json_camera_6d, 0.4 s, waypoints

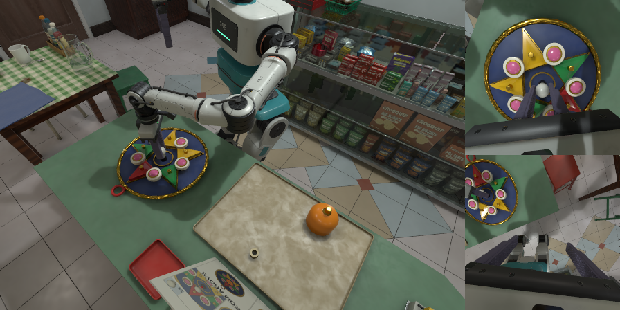R -263 -468 919, -1 64 77, -34 -72 60, 128. L -272 -13 887, -1 64 77, 1 77 -64, 34. Base. Camera 731, 1 -64 -77
{"right": {"position": [-0.263, -0.468, 0.919], "rotation": [-0.941, 0.257, -0.221, -0.339, -0.724, 0.601], "gripper": 0.128}, "left": {"position": [-0.272, -0.013, 0.887], "rotation": [1.000, -0.002, 0.009, 0.007, 0.768, -0.640], "gripper": 0.034}, "base": [0.000, 0.000, 0.000]}

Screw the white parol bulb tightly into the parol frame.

{"right": {"position": [-0.263, -0.468, 0.919], "rotation": [-0.941, 0.257, -0.221, -0.339, -0.724, 0.601], "gripper": 0.128}, "left": {"position": [-0.272, -0.013, 0.887], "rotation": [1.000, 0.005, 0.003, -0.001, 0.768, -0.640], "gripper": 0.050}, "base": [0.000, 0.000, 0.000]}
